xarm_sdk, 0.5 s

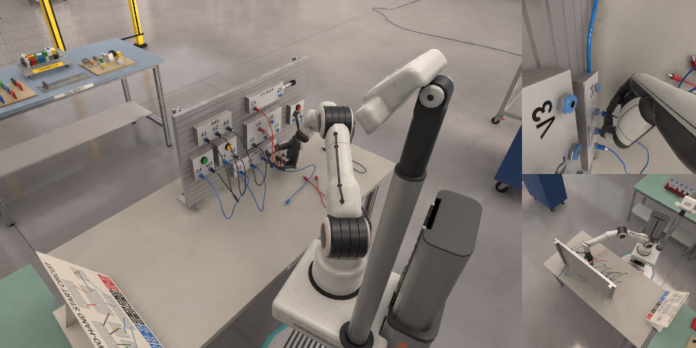R 579 -454 78, 68 66 -32, -16 -29 -94, 0, tips 25 52 155, 26 79 157, 9 64 89, -14 61 79, -31 59 72. Base. Camera -100 718 1093, 40 -67 -63, -85 -52 1
arm.set_servo_cartesian([578.8, -454.4, 78.2, -108.7, -5.0, -44.5])
arm.set_gripper_position(0)
arm.move_thumb(24.6, 52.3, 154.7)
arm.move_index(25.9, 78.7, 157.0)
arm.move_middle(9.1, 63.7, 89.0)
arm.move_ring(-14.5, 60.8, 79.5)
arm.move_little(-31.1, 59.2, 72.4)
base.move(0.0, 0.0, 0.0)

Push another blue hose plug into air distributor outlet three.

arm.set_servo_cartesian([581.4, -454.9, 78.3, -108.6, -5.0, -44.5])
arm.set_gripper_position(1)
arm.move_thumb(26.6, 72.3, 144.8)
arm.move_index(29.9, 59.7, 146.0)
arm.move_middle(9.1, 63.8, 89.0)
arm.move_ring(-14.8, 61.3, 79.0)
arm.move_little(-30.1, 58.4, 72.3)
base.move(0.1, 0.0, 0.0)
